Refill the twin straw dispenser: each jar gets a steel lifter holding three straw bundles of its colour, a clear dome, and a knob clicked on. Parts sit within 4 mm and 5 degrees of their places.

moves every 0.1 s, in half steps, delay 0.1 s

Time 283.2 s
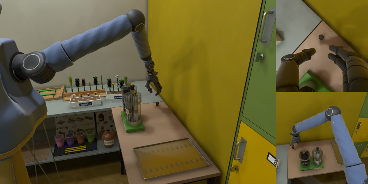C523 R529670652516597520579500439040t500468677i515531678m485531678e490517548

R526564550500496500500e475556593
R522558543e486566572
R517546532
R508530521503498501500
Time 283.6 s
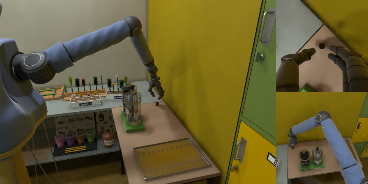C523 R535684663514597519581500441040t500468677i515531678m485531678e486526566

R501510509
hold
hold
hold
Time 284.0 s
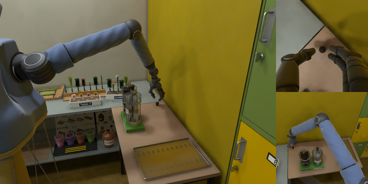C523 R536687665514597520581501441040t500468677i515531678m485531678e485531569

R497504499
R497512499
R496518498
R496520498
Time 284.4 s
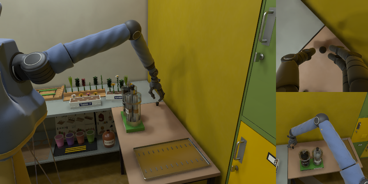C523 R536689665514597520581501441040t500468677i515531678m485531678e485532570

R496524498
R496526498499500498500
R498524497
R499518498500500500500
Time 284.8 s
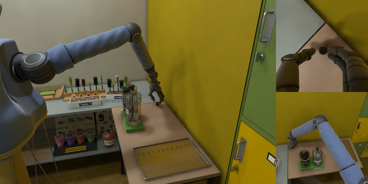C523 R535695665514597520581500441040t500468677i515531678m485531678e485535572

R498512497
R498506497
R496500498
hold
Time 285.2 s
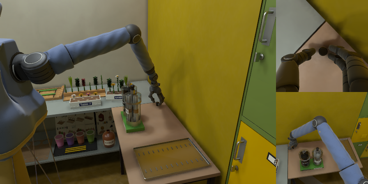C523 R536699665514597520581500441040t500468677i515531678m485531678e485538574

Rt500504500i500496500m500495500
R499496498t500512500i500488500m500487500
Rt500512500i500488500
Rt500512500i500488500m500488500
